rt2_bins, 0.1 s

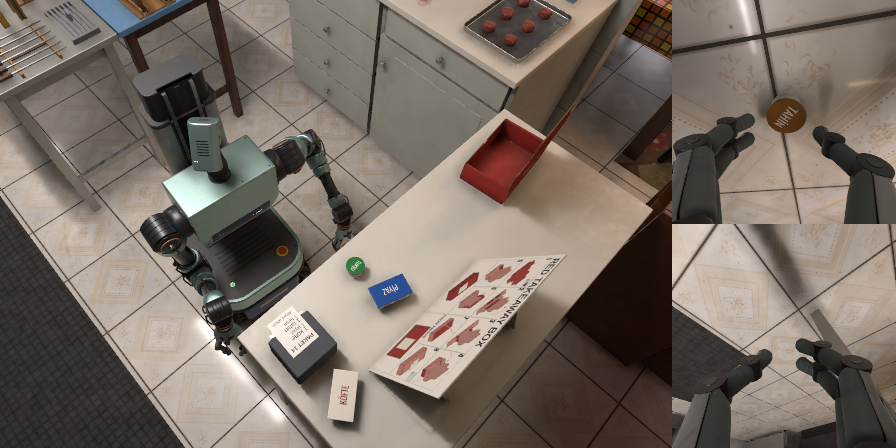R 397 -253 332, 29 -12 -95, 49 87 4, 25, tips 0 -22 146, 12 21 147, -12 21 147. L 217 405 57, 21 -2 -98, 10 99 0, 64, tips 0 41 146, 12 -40 147, -12 -41 147. Base. Camera 952 -272 2024, -38 31 -87, 62 78 1

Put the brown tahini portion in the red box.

0 128 128 128 128 128 128 204 128 128 128 128 128 128 128 128 128 128 128 122 128 128 128 143 128 125 127 128 131 128 128 131 128 128 128 128
